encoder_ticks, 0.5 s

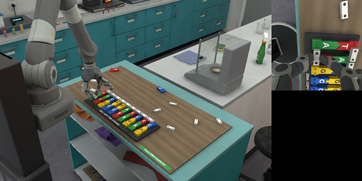R joints -34 36 -14 126 18 21 5, 459 144 81, 3 -1 -100, 98 -17 3, 12, tips 0 -19 176, 30 110 168, 0 16 178, -30 110 168. Torso joints 880. Base. Camera -447 -903 945, 66 53 -53, 63 -78 0
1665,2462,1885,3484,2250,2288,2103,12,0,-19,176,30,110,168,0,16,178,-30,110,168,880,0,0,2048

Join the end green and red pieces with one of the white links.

1673,2468,1894,3483,2256,2280,2100,0,0,-16,176,30,110,168,0,12,177,-30,110,167,880,0,0,2048
